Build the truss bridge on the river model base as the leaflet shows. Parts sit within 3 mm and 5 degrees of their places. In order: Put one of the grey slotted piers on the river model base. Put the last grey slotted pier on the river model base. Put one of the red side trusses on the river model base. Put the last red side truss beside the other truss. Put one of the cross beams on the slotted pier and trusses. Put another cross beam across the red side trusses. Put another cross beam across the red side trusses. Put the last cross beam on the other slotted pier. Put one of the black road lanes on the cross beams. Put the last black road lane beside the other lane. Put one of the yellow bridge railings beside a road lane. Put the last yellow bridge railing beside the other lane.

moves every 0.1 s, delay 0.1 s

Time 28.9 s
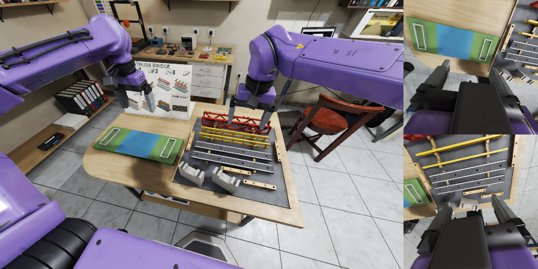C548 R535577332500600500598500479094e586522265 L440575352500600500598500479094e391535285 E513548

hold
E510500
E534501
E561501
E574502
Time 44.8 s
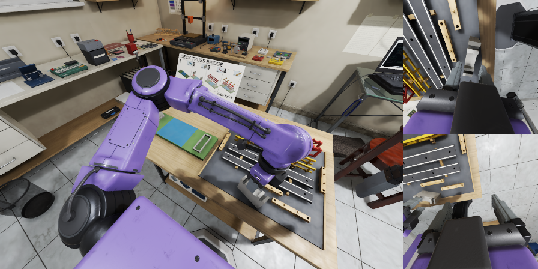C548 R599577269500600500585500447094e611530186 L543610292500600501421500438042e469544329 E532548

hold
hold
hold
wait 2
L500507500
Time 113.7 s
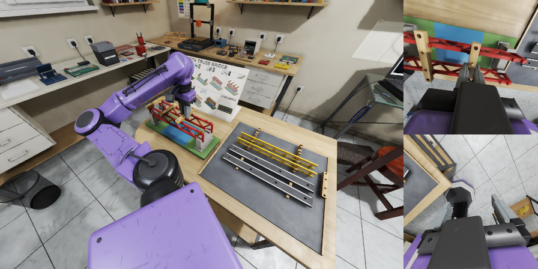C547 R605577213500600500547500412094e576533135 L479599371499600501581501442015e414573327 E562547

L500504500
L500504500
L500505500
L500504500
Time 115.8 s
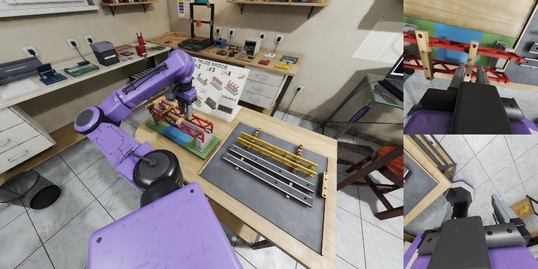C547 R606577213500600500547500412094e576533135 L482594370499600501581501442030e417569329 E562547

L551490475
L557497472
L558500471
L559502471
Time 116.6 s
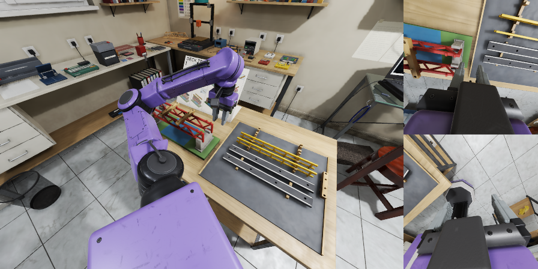C547 R605577213500600500547500412094e576533135 L519591352499600500582501443030e442569350 E562547

L559502471e560498515
L558504471e561496510
L558506472e561497505
L558508472e558497501
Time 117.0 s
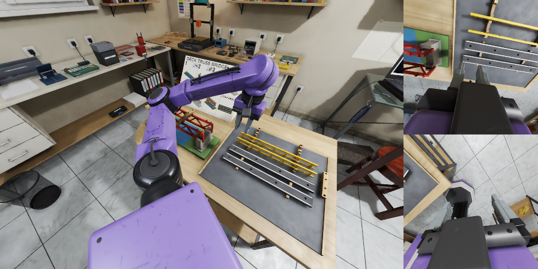C547 R605577213500600500547500412094e576533135 L543593341498600500582501443030e470569357 E562547

L558510472
L557511472
L557512472
L557513473e556507484
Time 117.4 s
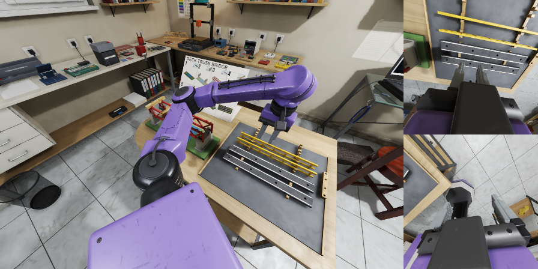C547 R605578213500600500547500412094e576533135 L564596331498600500582501443030e492569355 E562547

L557515473e555512480
L557517473
L557517473
L556519474e548512467
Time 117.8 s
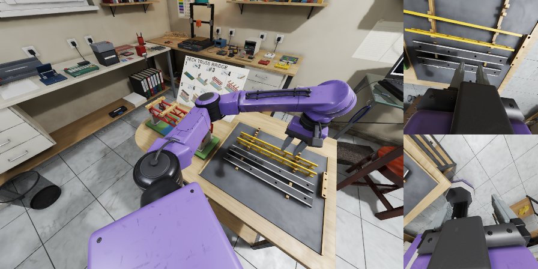C547 R605578213500600500547500412094e576533135 L584602321498600500582501443030e512572347 E562547

L556521474500499498500e547515463
L555524475e545515459
L553525475e541512456
L548528478e536512455
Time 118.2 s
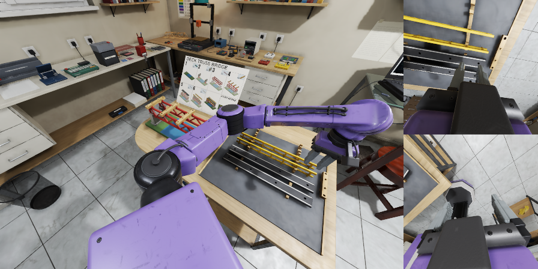C547 R605578213500600500547500412094e576533135 L604610311498600499582501443030e529576332 E562547

L542529481
L531527487
L520522493
L510514498
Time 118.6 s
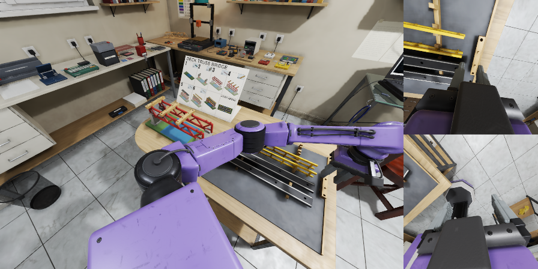C547 R605578213500600500547500412094e576533135 L617618305498600499582501443030e537579320 E562547

L505508500
hold
hold
hold
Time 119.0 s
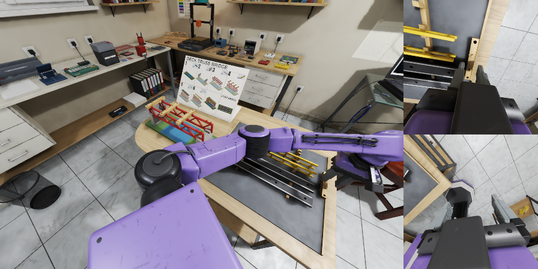C547 R605578213500600500547500412094e576533135 L620622304500600500582500443030e539580317 E562547

L500500501
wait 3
L500505500
L500511501
L500518501
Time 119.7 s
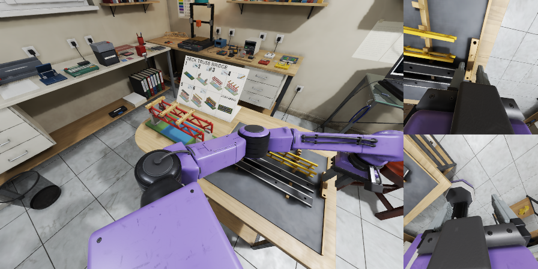C547 R605578213500600500547500412094e576533135 L620623304500600500582500443030e538580318 E562547

L500520502e497513500
L500519501
L500514500
L500508500
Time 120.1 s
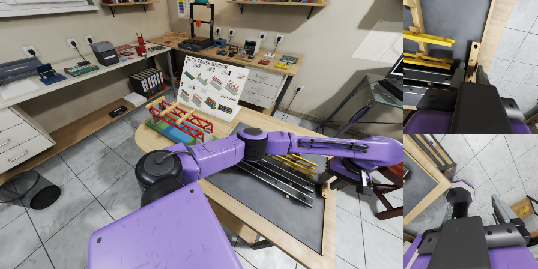C547 R605577213500600500547500412094e576533135 L620630304500600500582500443030e538584317 E562547

hold
hold
hold
L500500500500500500470
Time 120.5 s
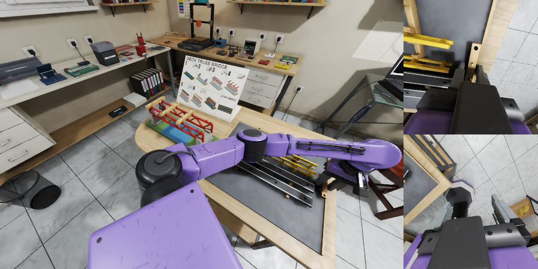C547 R605577213500600500547500412094e576533135 L620632304500600500582500443030e538584317 E562547

hold
hold
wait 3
L499490500
L497480501
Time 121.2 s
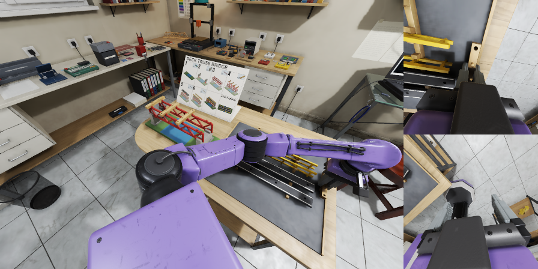C547 R605577213500600500547500412094e576533135 L620632304500600500582500443015e538584317 E562547

L490467504
L481461508500500500500e489487523
L469458514e480489534
L459460519e471490541
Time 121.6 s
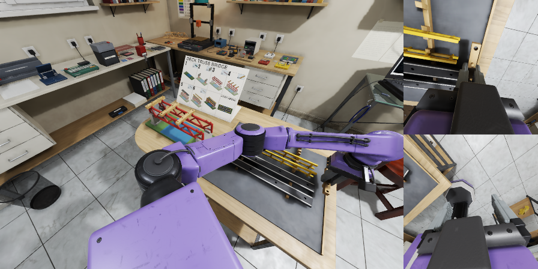C547 R605577213500600500547500412094e576533135 L616620306501600500582499443015e534580325 E562547

L451465522
L447470524
L444474525e456484541
L443477525e453488537
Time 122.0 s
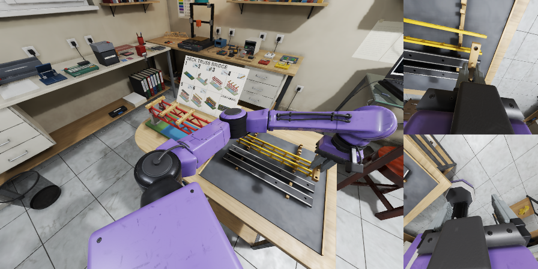C547 R605577213500600500547500412094e576533135 L599607314502600500582499443015e520575341 E562547

L442480525e452489532
L441482526e448490529
L441484526e445488525
L440486526500501502500e443490521
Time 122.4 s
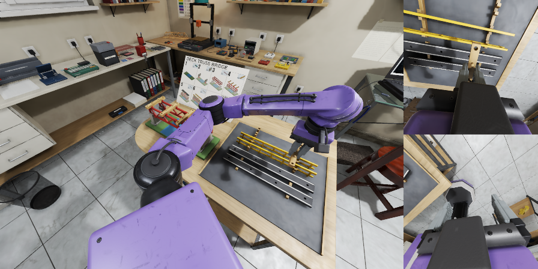C547 R605578213500600500547500412094e576533135 L581601322501600500582499443015e506573350 E562547

L440487526e440493517
L440488526e441495512
L440490526
L440491526
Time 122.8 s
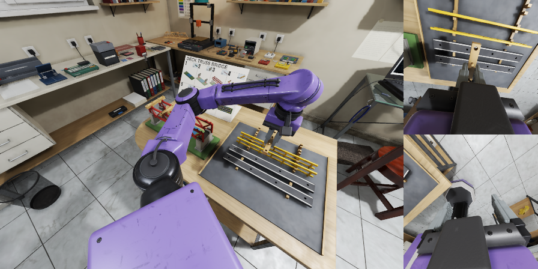C547 R605577213500600500547500412094e576533135 L559596331501600500582499442015e484570357 E562547

L440492527
L439493527
L439495527
L439497526
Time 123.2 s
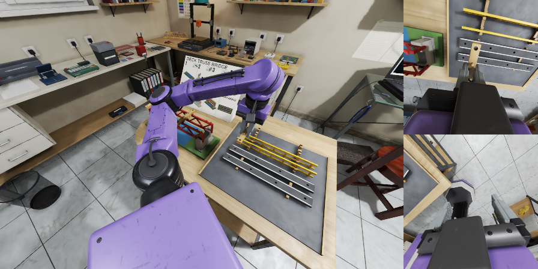C547 R605578213500600500547500412094e576533135 L538593340501600500582500442015e461569356 E562547

L439498527
L440500526
L444503525e447505469
L450507522e456505471
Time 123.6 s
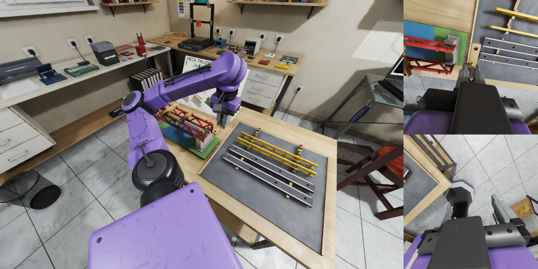C547 R605578213500600500547500412094e576533135 L513592351501600500582499442015e434571346 E562547

L464511516
L478513510
L490511505
L496507503
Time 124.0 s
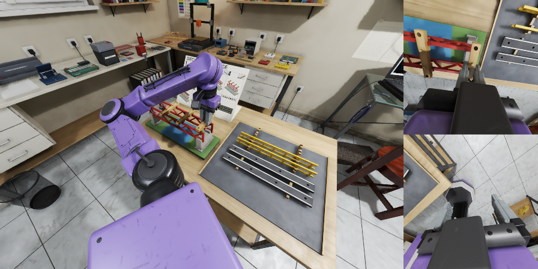C547 R605577213500600500547500412094e576533135 L501596356500600500582500442015e425573339 E562547

L498503501
hold
hold
hold
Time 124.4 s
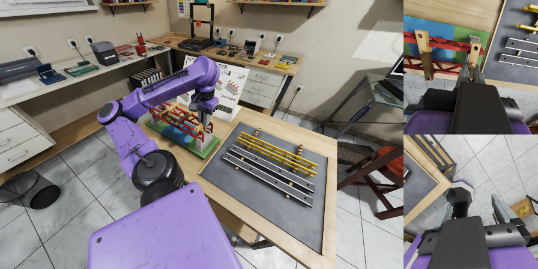C547 R605577213500600500547500412094e576532135 L500597356500600500582500442015e425573339 E562547

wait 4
L500501500
L501503500500501500500
L501504500
L500505500
L500505500
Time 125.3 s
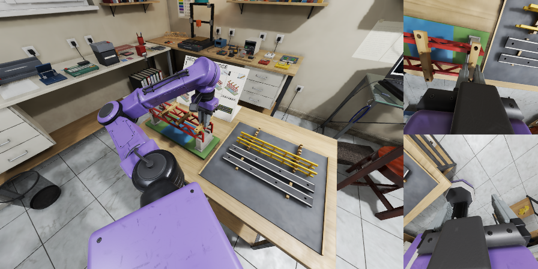C547 R605577213500600500547500412094e576532135 L501598356500600500581500442015e425574338 E562547

L500504500
L500504500
L500504500
L500504500
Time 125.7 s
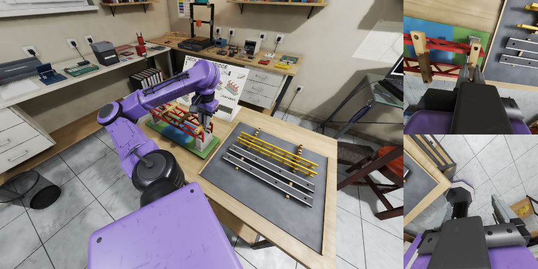C547 R605577213500600500547500412094e576532135 L500600356500600500581500442015e424574338 E562547

L500503500
hold
hold
L500502500
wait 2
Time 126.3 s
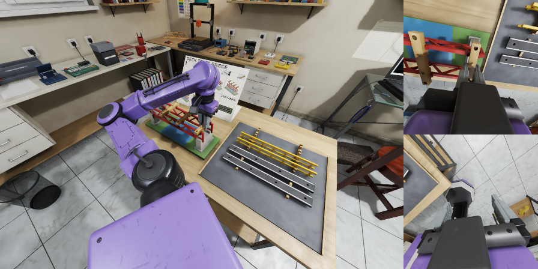C547 R605577213500600500547500412094e576533135 L501600357500600500581500442015e424574338 E562547

L500501500500500500527
L500500500
hold
hold
hold
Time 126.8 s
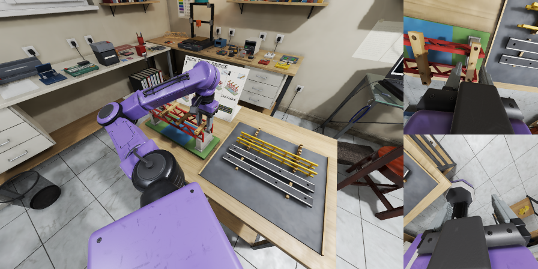C547 R605577213500600500547500412094e576532135 L501600356500600500581500442042e424574338 E562547

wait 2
R500498500 L500498500
R500493500e500492500 L500492500e500492500
R500484500e500484500 L500484500e500484500
R500476500e500477500 L500476500e500477500
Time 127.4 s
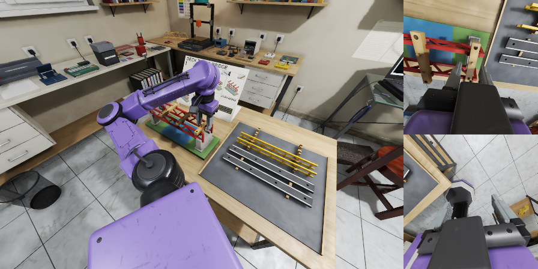C547 R605577213500600500547500412094e576532135 L500600356500600500581500442042e424574338 E562547

R500471499e499474500 L500471500e501475501
R500471500e499473500 L500471500e501474501
R500472500e499473500 L500472500e500474500
R500474500e500474500 L500474500e500474500
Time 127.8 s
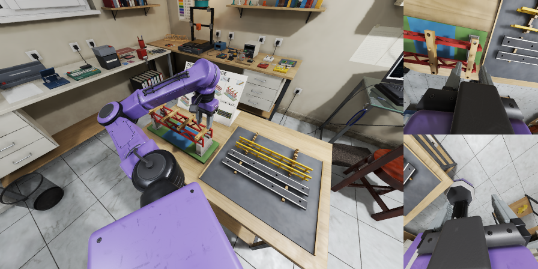C547 R605576213500600500547500412094e576532135 L501599357500600500581500442042e425574338 E562547

R500475500e500475500 L500475500e500474500
R500476500e500476500 L500476500e500475500
R500477500e500477500 L500477499e500477500
R500481500e501479499 L500481500e499479499
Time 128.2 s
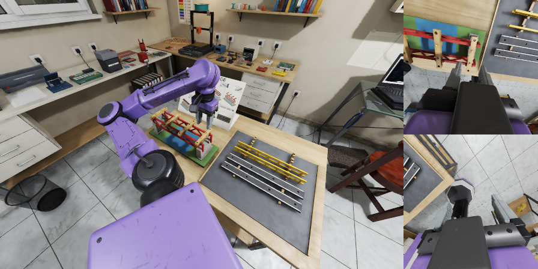C547 R605576213500600500547500412094e576532135 L501599357500600500581500442042e425574338 E562547

R500488500e502484499 L500488500e498484498
hold
hold
hold
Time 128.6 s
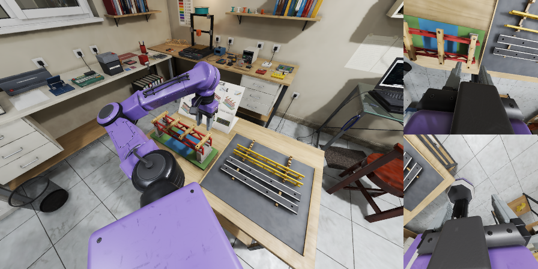C547 R605578213500600500547500412094e576533135 L501601356500600500581500442042e424575338 E562547

hold
hold
L508499493500503500509
L518499486500506500500
L531502478500513500500
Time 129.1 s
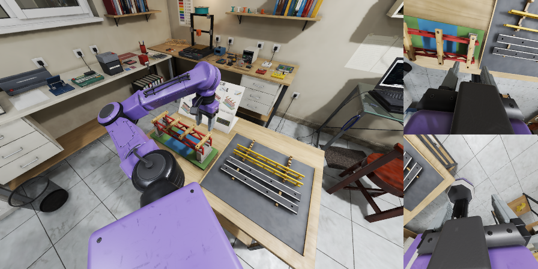C547 R605577213500600500547500412094e576533135 L503601354500600500579500439051e426574340 E562547

L539508472500520500500
L545516467500527500500
L548522465500531500500
L548527464500535499500
